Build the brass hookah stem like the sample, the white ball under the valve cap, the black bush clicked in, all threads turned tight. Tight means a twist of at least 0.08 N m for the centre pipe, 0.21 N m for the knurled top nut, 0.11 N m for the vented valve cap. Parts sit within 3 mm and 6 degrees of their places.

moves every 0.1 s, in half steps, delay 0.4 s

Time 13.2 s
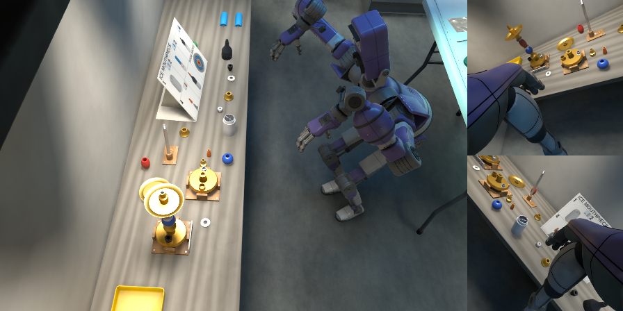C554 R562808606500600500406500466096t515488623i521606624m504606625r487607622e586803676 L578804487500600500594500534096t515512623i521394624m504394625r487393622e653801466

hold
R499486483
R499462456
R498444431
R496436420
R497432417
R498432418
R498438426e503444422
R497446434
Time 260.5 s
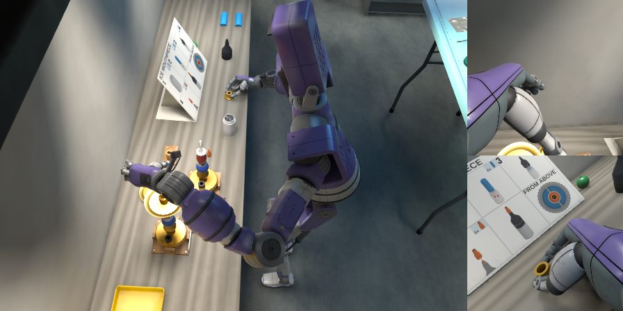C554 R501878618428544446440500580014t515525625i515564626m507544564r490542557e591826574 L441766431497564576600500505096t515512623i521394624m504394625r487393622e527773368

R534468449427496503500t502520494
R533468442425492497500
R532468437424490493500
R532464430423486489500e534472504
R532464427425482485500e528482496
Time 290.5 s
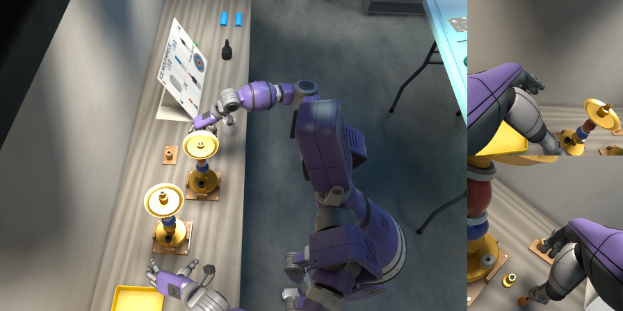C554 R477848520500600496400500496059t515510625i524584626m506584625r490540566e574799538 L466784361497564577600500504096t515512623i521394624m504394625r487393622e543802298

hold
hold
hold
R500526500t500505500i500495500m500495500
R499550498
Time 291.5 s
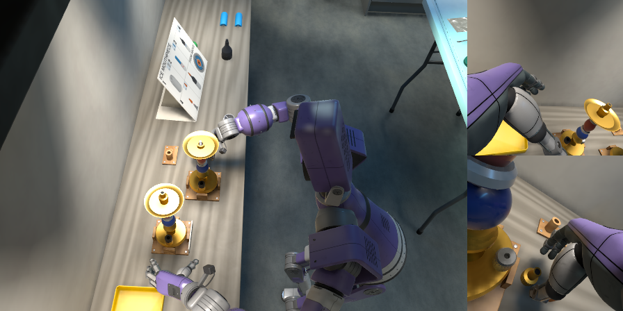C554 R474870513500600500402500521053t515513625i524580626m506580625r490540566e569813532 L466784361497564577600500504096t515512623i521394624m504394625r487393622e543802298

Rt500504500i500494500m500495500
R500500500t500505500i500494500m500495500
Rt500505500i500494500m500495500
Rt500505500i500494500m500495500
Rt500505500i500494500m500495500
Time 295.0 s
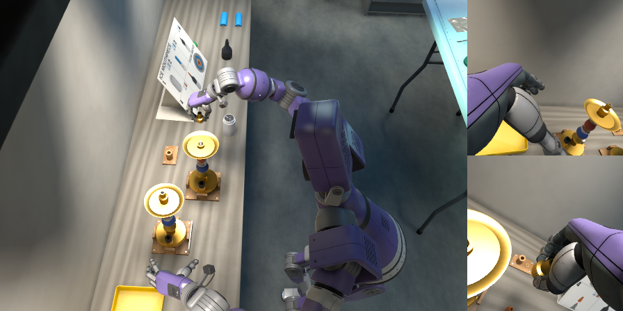C554 R473809517500600499401500514021t515527625i524562626m507564625r490542556e560797534 L466784361497564577600500504096t515512623i521394624m504394625r487393622e543802298

R502454499e495474491 L504456499500500503500e502468509
R503440500500500503500e496462488 L504440499e503454510
R503440500501500502500e495462486 L503440500e499452511
R500444500e493462485 L501444502500500500500e500452513
R500458500e498464484 L500458500e504458512
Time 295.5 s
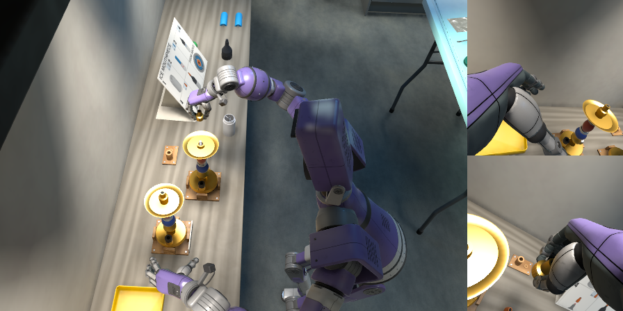C554 R473805517499600500401499514021t515527625i524562626m507564625r490542556e559796534 L466780361497564577600500504096t515512623i521394624m504394625r487393622e542801299

R499470498499500498500e501466484 L497470500e508462514
R497490500499500496500e502476483 L494492499500500497500e511474514
R497508500e500494487 L493508500e506492511
L496510501500500497500
hold
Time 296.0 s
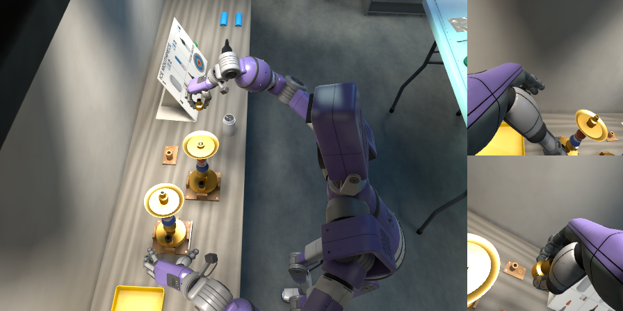C554 R473791517498600500401498514021t515527625i524562626m507564625r490542556e558787531 L467766361496564577600501504096t515512623i521394624m504394625r487393622e543789302

hold
hold
Rt503519495r500501500 B501502500
B506507500
B513516501
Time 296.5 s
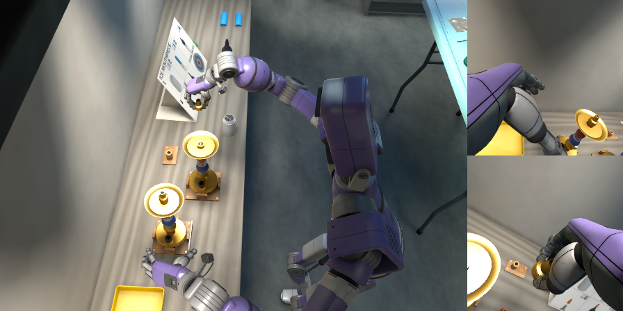C554 R473792517500600500401500514021t515527625i524562626m507564625r490542556e558784528 L465767361497564577600499504096t515512623i521394624m504394625r487393622e544787304

B520524502
B524529502
L495502494500500500500 B525530501
B523528501
R502498503 B518522501
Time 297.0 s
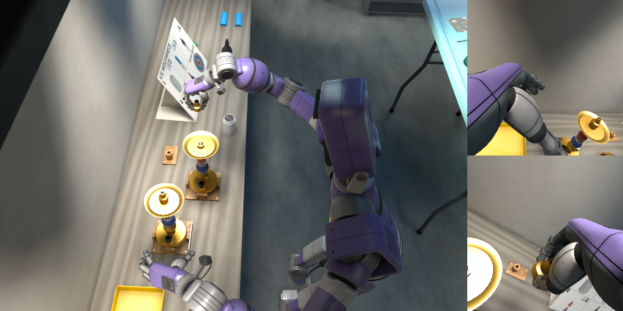C554 R470792514499600500401499514021t516527625i524562626m507563625r490543556e556784526 L463766358497564577600500504096t515512623i521394624m504394625r487393622e542786301

B510512501
hold
hold
hold
L500500500
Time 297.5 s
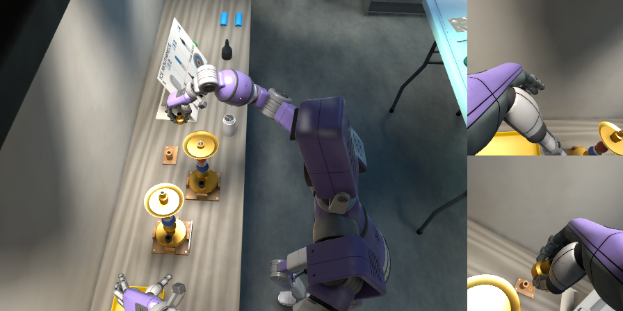C554 R456792498500600500401500513021t516527625i524562626m507563625r490543556e543784512 L450767343497564577600499505096t515512623i521394624m504394625r487393622e530786287

hold
hold
hold
hold
hold
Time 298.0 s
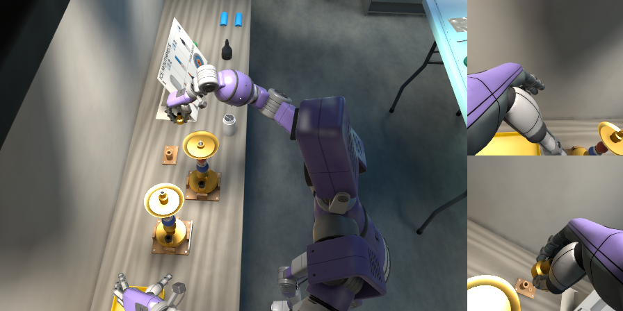C554 R457792499500600500401500513021t516527625i524562626m507563625r490543556e542784511 L450767344496564577600500505096t515512623i521394624m504394625r487393622e529786287

hold
R490502477517494499500
R482504453536486498500
R475508431555480496500
R474510424563480497500
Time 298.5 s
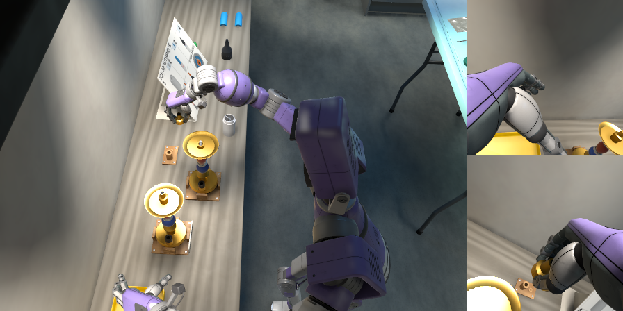C554 R457792499500600500401500513021t516527625i524562626m507563625r490543556e542784511 L450767343496564577600500505096t515512623i521394624m504394625r487393622e529786287

R479514420570478499500
R485514421570476502500
R490516425569474505500
R492518428567472509500
R496520435565468513500
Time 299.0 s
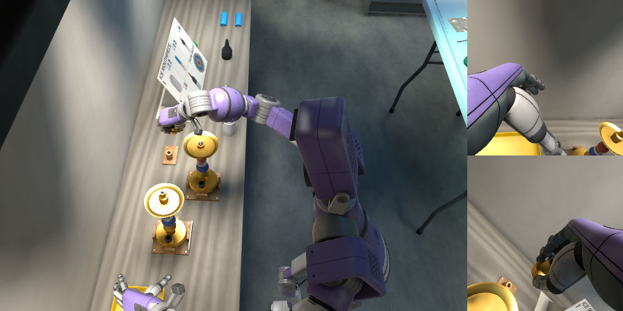C554 R452794486499592539400499499021t516527625i524562626m507563625r490543556e533784505 L450767343496564577600500505096t515512623i521394624m504394625r487393622e529786287

R500520437562464515500t501518494i499491497
R504520444557458519500
R509518453549452521500e528506524
R512518463539442521500e553496550
R516514475525436516500e576484565
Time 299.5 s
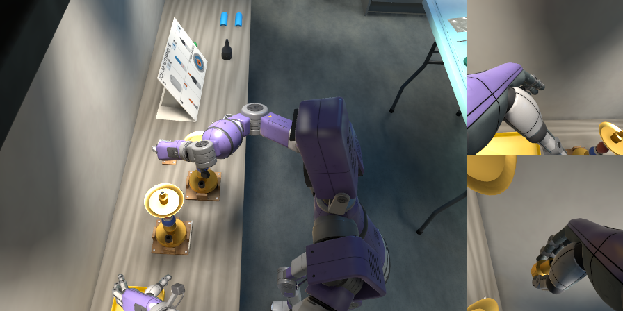C554 R449797470477552582404499473021t516527625i524562626m507563625r490543556e524787496 L450767343496564577600500505096t515512623i521394624m504394625r487393622e529786287

R517510489510430507500e598466578
R518504501499428498500e612444580
R521502514491430485500e612428570
R521498524486434475500e603420555
R516496523487454477500e569440530
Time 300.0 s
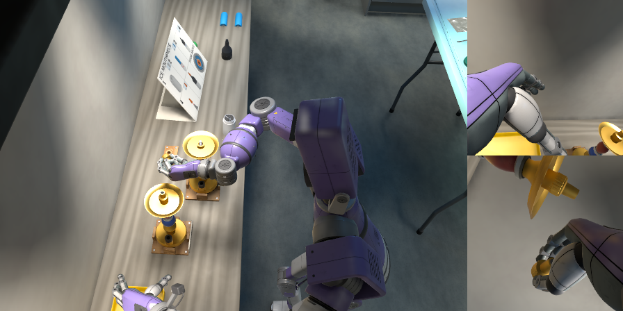C554 R450800459432517571428500431021t516527624i525562626m507563625r490543556e533788504 L450767343496564577600500505096t515512623i521394624m504394625r487393622e529786287

R509490518492472483500e539458515
R505494514495482484500
R504500512496486485500
R504494512495486486500
R505496514496486485500
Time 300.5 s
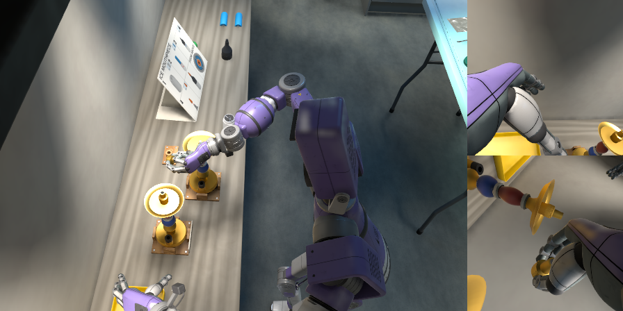C554 R454801460409531527472501404021t516527624i525562626m507563625r490543556e557773519 L451766343496564577600500505096t515512623i521394624m504394625r487393622e529786287

R504496512497486487500
R505498514498486484500
R507498515498486481500
R507496515499484478500
R508496514499484478500
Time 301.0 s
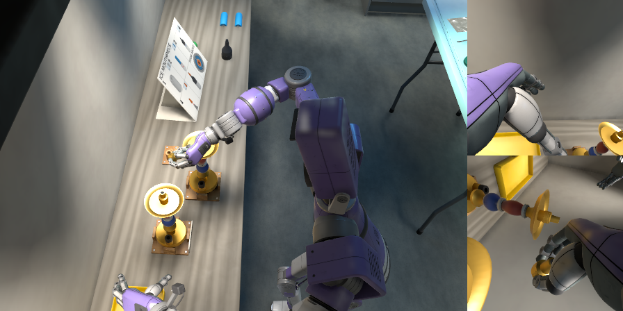C554 R455801463411544514485501401021t516527624i525562626m507563625r490543556e561766521 L450767343496564577600500505096t515512623i521394624m504394625r487393622e529786287

R507498512499484478500
R509498515498482474500
R514498527501478459500
R516496541503472442500t500518495m499491496
R518494547509472433500
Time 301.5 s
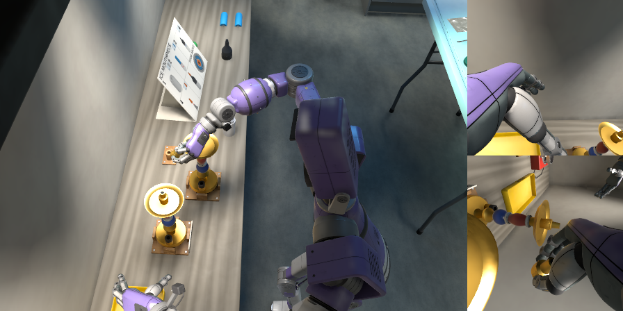C554 R457801466419558503498501400021t516527624i525562626m507563625r490543556e561764521 L450767343496564577600500505096t515512623i521394624m504394625r487393622e529786287

R518496547511476429500
R518498547516482429500
R519502544519486433500
R515502536517492444500
R511502527513494457500
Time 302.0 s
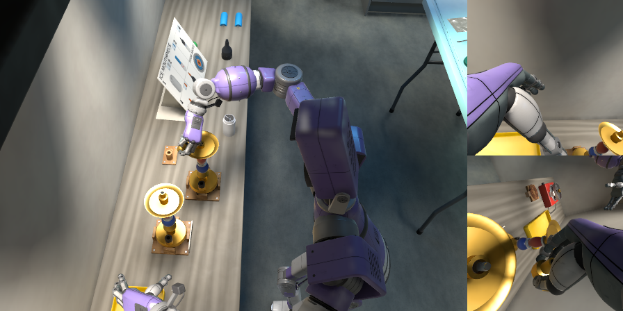C554 R462801475452587490520500402021t516527624i525561626m506563625r490543556e551761518 L450767343496564577600500505096t515512623i521394624m504394625r487393622e529786287

R507502515509498475500
R502502506
hold
hold
R500500500
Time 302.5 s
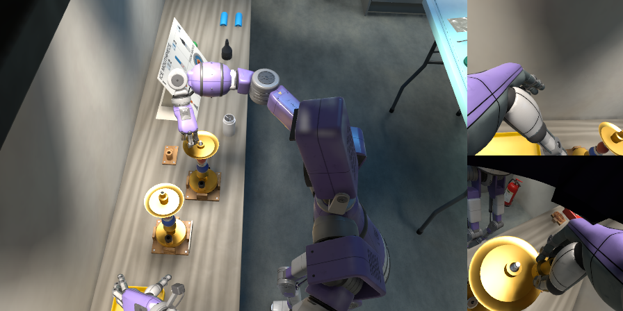C554 R468801484498600498530499405021t515527624i525561626m506563625r490543556e530758507 L450767343496564577600500505096t515512623i521394624m504394625r487393622e529786287

hold
Re502484499
Re500472497
Re499468496
Re498470494
Re500466493
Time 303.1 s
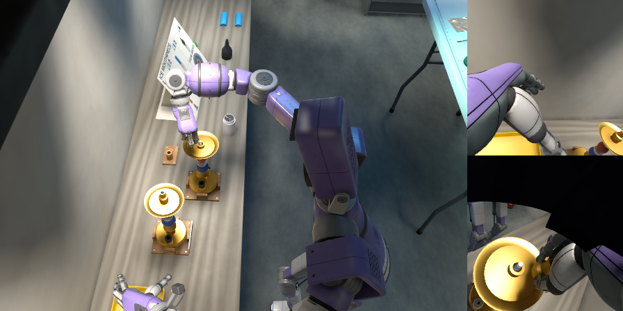C554 R468802484500600500530500405021t515527624i525561626m506563625r490543556e529758505 L450767343496564577600500505096t515512623i521394624m504394625r487393622e529786287

Re498466491
Re497468490
Re496470488
Re493468485
Re494466482
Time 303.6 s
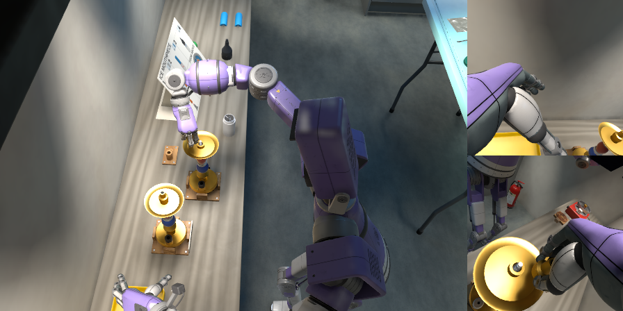C554 R468802485500600500530500405021t515527624i525561626m506563625r490543556e529750504 L450767343496564577600500505096t515512623i521394624m504394625r487393622e529786287

Re492472483
hold
hold
hold
hold
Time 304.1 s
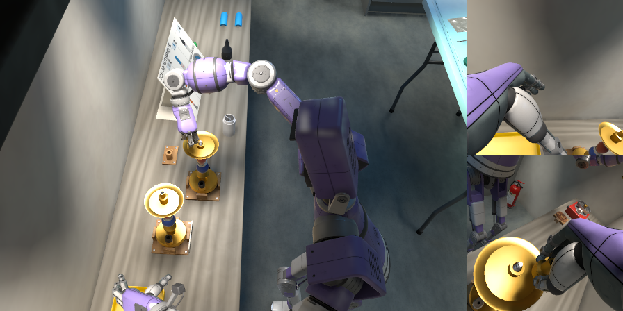C554 R468802485500600500530500405021t515527624i525561626m506563625r490543556e528742501 L450767343496564577600500505096t515512623i521394624m504394625r487393622e529786287

R519504505
R539510511
R541514511e541510537
R530514507e533524533
R517516502502500499500t502518495i498491497e517526522
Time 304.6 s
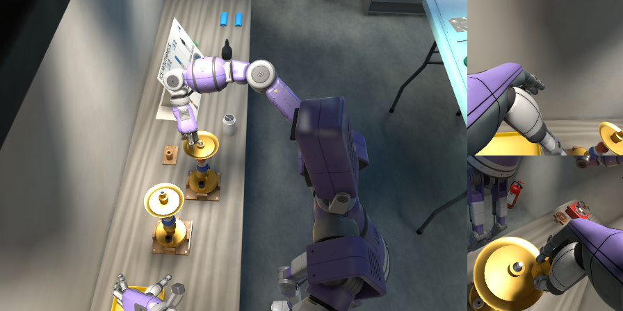C554 R468802485500600500530500405021t515527624i525561626m506563625r490543556e527740499 L450767343496564577600500505096t515512623i521394624m504394625r487393622e529786287

R507514502
R503514500
hold
R502510503
hold
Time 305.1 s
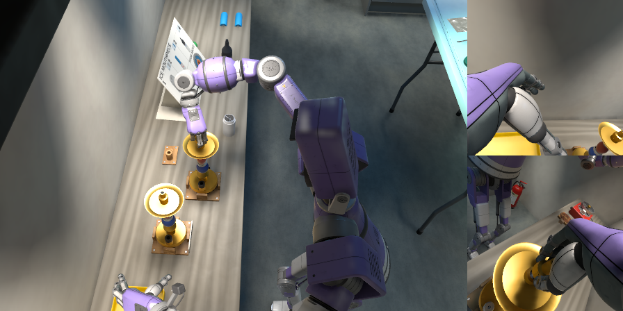C554 R475805486500600501530501405020t515527624i525561625m506563625r490543556e535743507 L450766343496564577600500505096t515512623i521394624m504394625r487393622e529786287

R501508502
R501498502
R500490500t504518495i498493498
R499490498
hold
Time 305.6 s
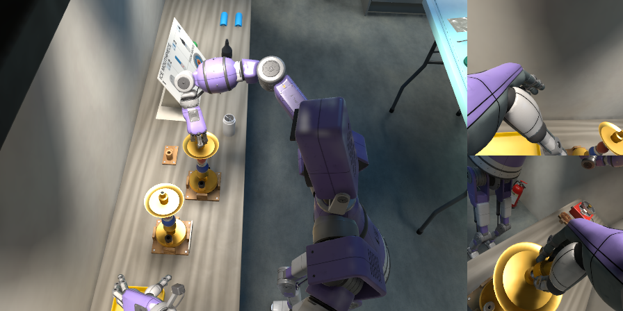C554 R476805486500600501530501405020t514527624i525560625m506563625r490543556e535744507 L450767343496564577600500505096t515512623i521394624m504394625r487393622e529786287

hold
hold
R502506503e505512506
R504510505e506516508
R504514505e506518508
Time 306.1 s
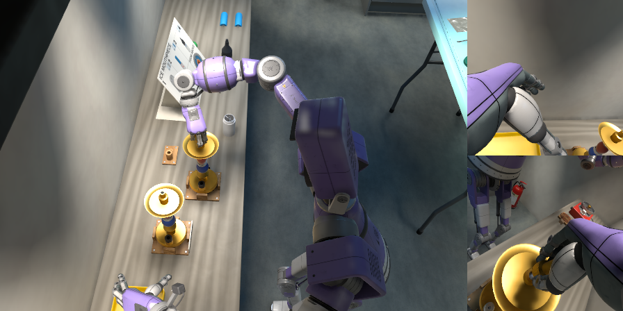C554 R476804486500600501530501405020t516527624i524561626m506563625r490543556e535743507 L450766343496564577600500505096t515512623i521394624m504394625r487393622e529786287

R501510502
R500510500
Rt500518495i498491497
R500500500
hold
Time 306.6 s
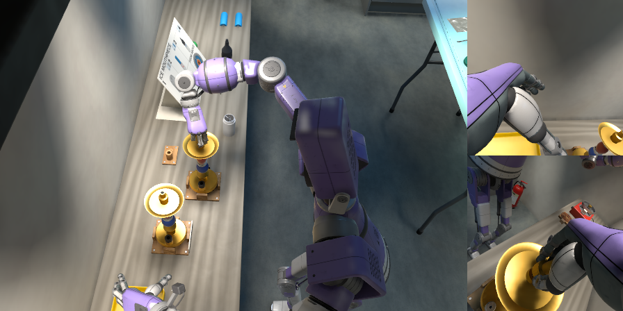C554 R476806487500600501530501405020t517527624i524561626m506563625r490543556e536746508 L450766343496564577600500505096t515512623i521394624m504394625r487393622e529786287

hold
R500504500
R500508500498504501500e506516508
R500506500498528501500e528528524
R500504500500558500500e554534537
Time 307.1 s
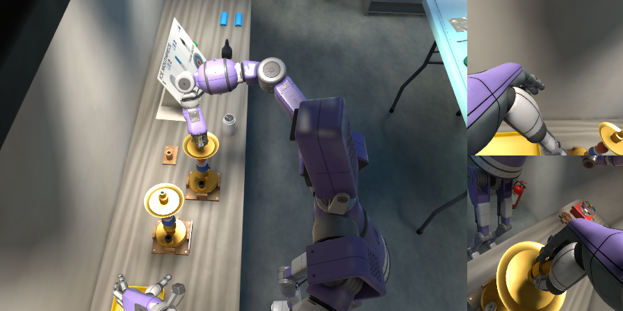C554 R476806487500600501530501405020t516527624i524561626m506563625r490543556e536747508 L450766343496564577600500505096t515512623i521394624m504394625r487393622e529786287

R498504501501590502500
R498504501501612502500
R498504501500616500500
R498504501498610501500
R498504501498604501500
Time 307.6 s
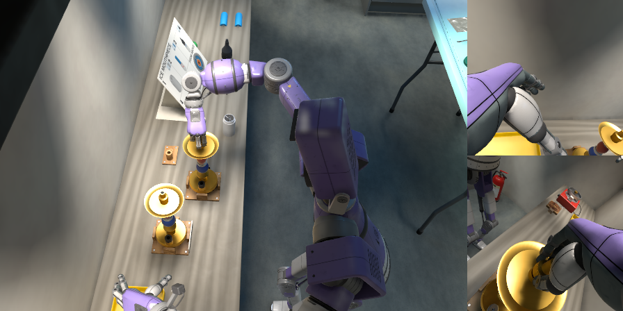C554 R476807487500600501504501400020t516527624i524561625m506563624r490543556e541751512 L450767343496564577600500505096t515512623i521394624m504394625r487393622e529786287

R498504501500602503500
R498504501498596501500
R498504501498596501500
R498504501500596500500
R500504503501598502500
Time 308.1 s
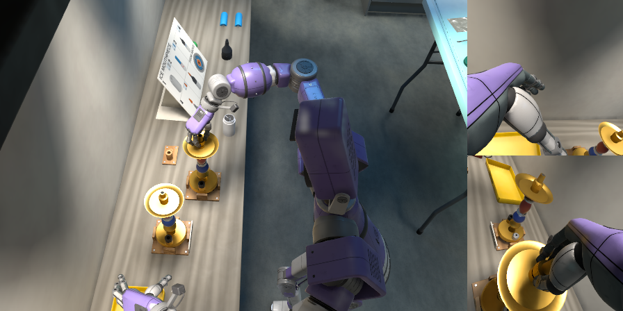C554 R476807486500600501420501440020t515527624i524561625m506563624r490543556e564758521 L450767343496564577600500505096t515512623i521394624m504394625r487393622e529786287

R500504503501608502500
R500504503500614500500
R500504503500618500500
R500504503500624500500
R501504502501624502500e394458448
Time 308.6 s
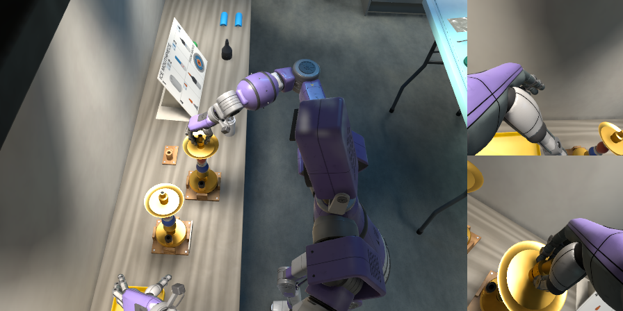C554 R475807487500600501402500521020t515527624i524561625m506563624r490543556e565759521 L450767343496564577600500505096t515512623i521394624m504394625r487393622e529786287

R501504502503624500500
R502504503502622499500e408482440
R503504500500616497500e426480443
R503502500500598500500
R503502500500572500500e463486465
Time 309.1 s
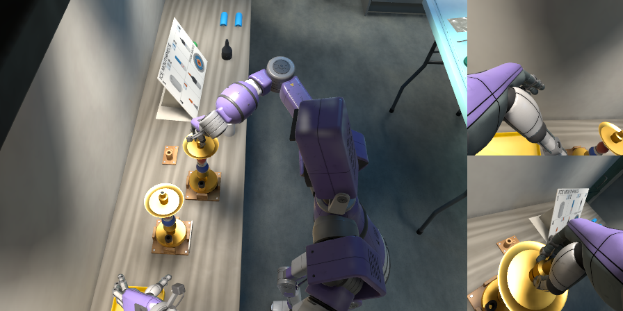C554 R475807487499600500470500595020t515527624i524561625m506563624r490543556e543750513 L450766343496564577600500505096t515512623i521394624m504394625r487393622e529786287

R502502499500538500500
hold
hold
hold
R500504500t501511498i499495499m500495499
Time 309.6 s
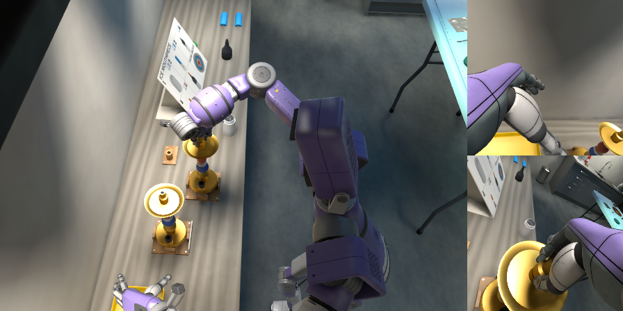C554 R475807488500600501551500586020t515527624i524561625m506563624r490543556e526745501 L450767343496564577600500505096t515512623i521394624m504394625r487393622e529786287

Rt500502500i500499500m500499500
Rt500499500i500501500m500501500
R500504500500494500500t500499500i500502500m500501500
R500502500500472500500t500498500i500502500m500502500
R500500500500444500500t500498500i500502500m500502500
R500500500500414500500t500493500i500509500m500507500r500499503e542492531
R500500500499394498500t500495500i499509500m500506500r500498506
R500500497500384497500r500497507
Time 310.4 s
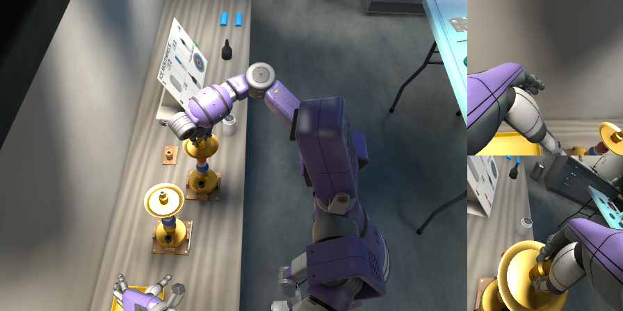C554 R475808487500600501552499586024t515525625i525562626m506565625r490543556e526745500 L450767343496564577600500505096t515512623i521394624m504394625r487393622e529786287

R500498497500384500500t500501499r500498506
R500500497500382500500r500499504
R500500500500382500500t500501500
R500500500500382500500
R500500500499386498500r500500501
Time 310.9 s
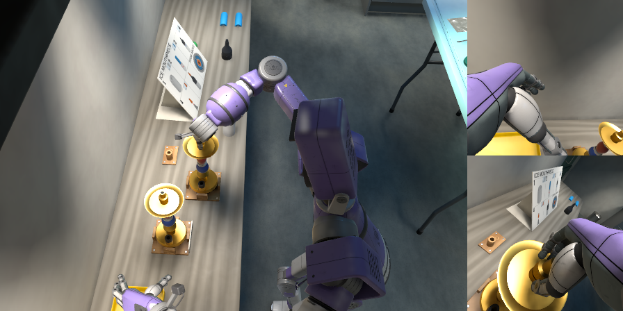C554 R475808487500600501479499598038t515520625i524572626m506572625r490541561e538745509 L450766343496564577600500505096t515512623i521394624m504394625r487393622e529786287

R500500500499392498500
R500500500497398500500
R500500500497402500500
R500498503498404501500
R500500503498404501500
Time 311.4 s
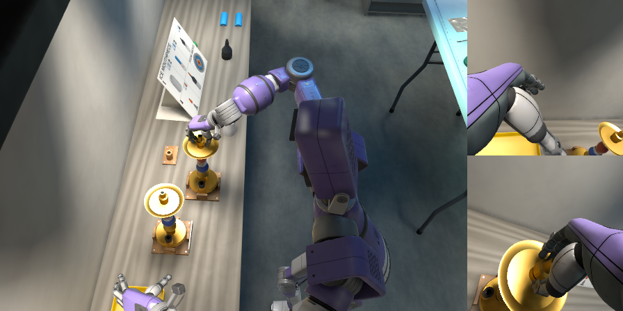C554 R475808486501600502405500532037t515521624i524573626m506572625r490540565e562757520 L450766343496564577600500505096t515512623i521394624m504394625r487393622e529786287

R500500500500402500500
R500500500500400500500
R500500500499392498500
R500500500499386498500e404476470
R499500498500382500500
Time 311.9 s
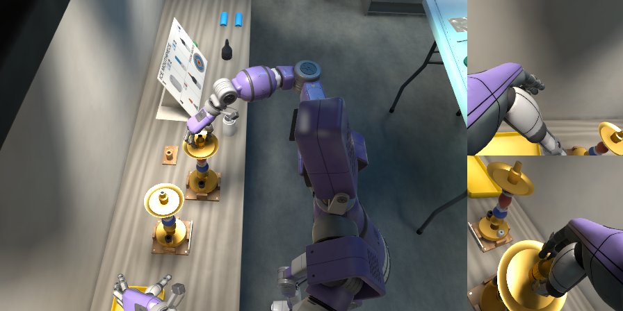C554 R476808487500600501414500448037t515521624i524573626m506572625r490540566e566760521 L450766343496564577600500505096t515512623i521394624m504394625r487393622e529786287

R500498500500382500500
R502500499502380499500e395488442
R502500499502382499500e407482438
R500500500503396498500
R501502502503414498500
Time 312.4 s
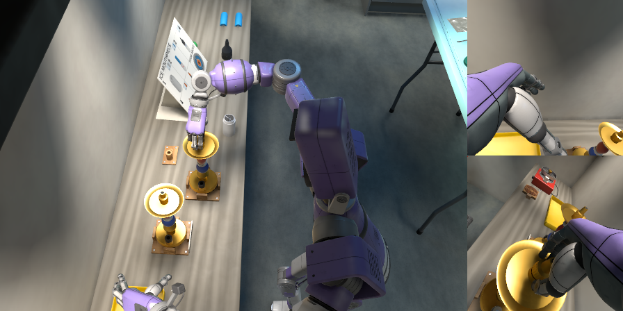C554 R476807487499600500492500400037t515521624i524573626m506572625r490540566e547755516 L450766343496564577600500505096t515512623i521394624m504394625r487393622e529786287

R500500503502450499500
R501500502502480499500
R501500502
hold
Rt500502500i500496499m500499500
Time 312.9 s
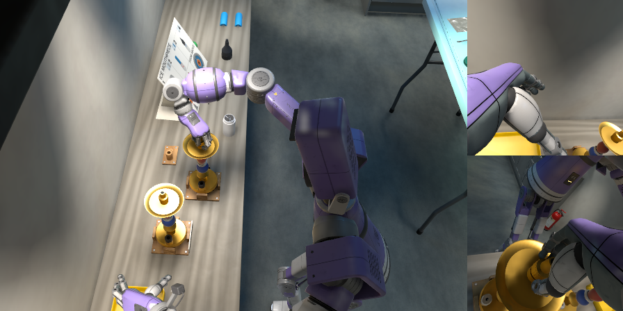C554 R476807487500600500576500435037t515521624i524573626m506572625r490540566e526753502 L450767343496564577600500505096t515512623i521394624m504394625r487393622e529786287

Rt500505500i500493499m500496500
R500500500501498502500
Rt500505500i500496500m500496500
R500500500500500500500t500504500i500496500m500496500
Rt499500500m500496500
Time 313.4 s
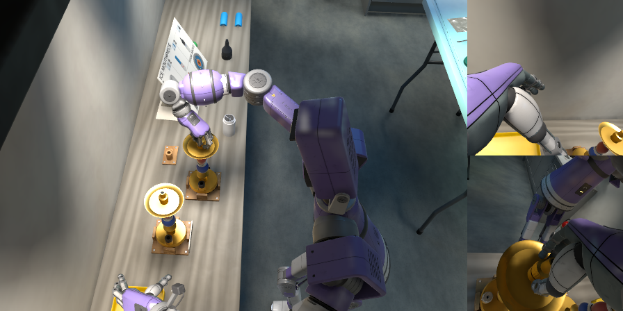C554 R476807487500600500581500442035t515522624i524571625m506572625r490540566e524753501 L450767343496564577600500505096t515512623i521394624m504394625r487393622e529786287

Ri500498500m500496500
Ri500501500m500495500
R500500500500502500500t500507498i499498499m500499499
R500500500500524500500t501515496i499494498m500496498r500500498e509494508
R500502500500550500500r500500497
R500500500501580502500t502514497m500495498
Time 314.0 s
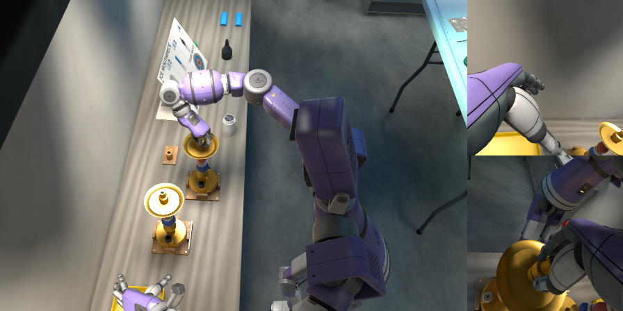C554 R476807487500600500582500442025t515525625i524565625m506565625r490540566e524753501 L450767343496564577600500505096t515512623i521394624m504394625r487393622e529786287

R500500500500602503500t502514497i499494499m500494498r500500497e572504553
R500500500500616503500r500500497
R500500500498620501500t502516496i499492498m500493497
R498500501498620501500t503518495m500492497r500500497e606510549
R498502501498616501500t503520494i498491497m500491496
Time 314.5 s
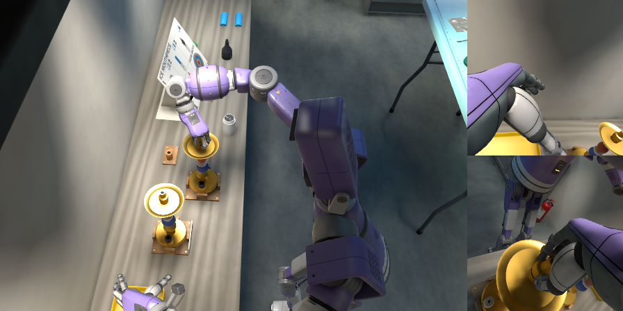C554 R476807487500600501552501415022t514527624i524564625m506565625r490540563e529753505 L450767343496564577600500505096t515512623i521394624m504394625r487393622e529786287

R500502500500612503500t503519494r500501497
R500502500500606503500
R498500501500602503500m499491497r500501498
R498500501498598501500
R498500501498596501500
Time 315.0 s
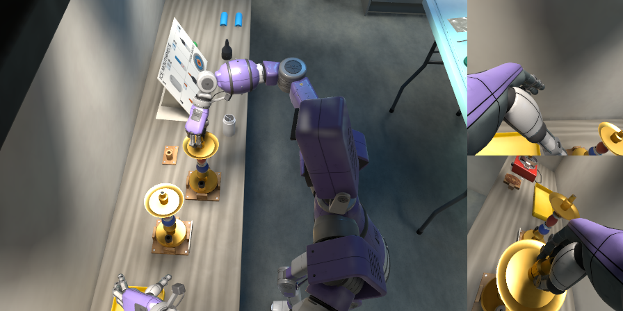C554 R476808487500600501453501412021t515528624i524564625m507565625r490540559e554755518 L450766343496564577600500505096t515512623i521394624m504394625r487393622e529786287

R498502501498596501500r500501499
R498502501501598502500
R498502501500602500500
R498502501500610500500r500501500
R498502501501614502500e413456476
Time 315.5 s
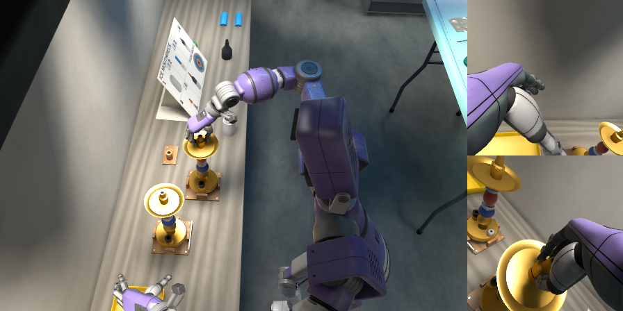C554 R476808487500600501402500480021t515528624i524564625m506565625r490541557e568760522 L450767343496564577600500505096t515512623i521394624m504394625r487393622e529786287

R498502501501618502500
R500500503500620500500
R498502501500622500500e397460445
R500502503502618499500
R501500502502620499500e418478442
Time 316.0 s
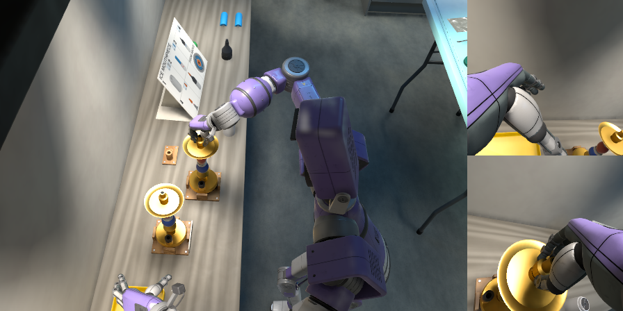C554 R476808487500600501425499567021t515528624i524564625m506565625r490543556e556755519 L450767343496564577600500505096t515512623i521394624m504394625r487393622e529786287

R500502500499606498500e435484449
R500502500499592498500e449480453
R500500500500560500500
hold
Rt504516496i499492498m500493497
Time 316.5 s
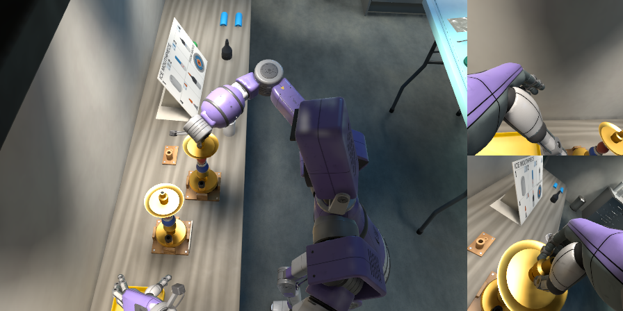C554 R476808487499600501520499598021t515528624i524564625m506565625r490543556e532747506 L450767343496564577600500505096t515512623i521394624m504394625r487393622e529786287

Rt503513497i499493499m500494498
Rt503512497i499494498
Rt501506499i499497499m500497499
Rt499500500i500500499m500500499
Rt500499500i500501500m500501500
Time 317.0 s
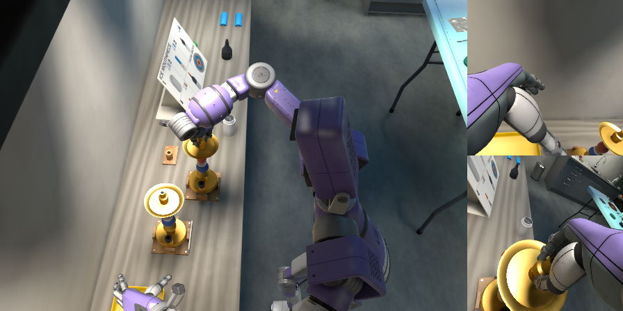C554 R476808487500600501552500585022t515528624i524564625m506565625r490543556e526745500 L450767343496564577600500505096t515512623i521394624m504394625r487393622e529786287

Rt500499500i500502500m500502500
R500500500500484500500t500498499i500502500m500502500
R500500500502458499500t500497500i500504500m500503500
R501500502500426497500t500495500i500505500m500505500r500499504e535490526
R501500502499402498500t500497500i500505500r500498506
R500500500500388500500r500497507
R500500500500384500500m501501500r500499505
R499500498499382498500r500500504
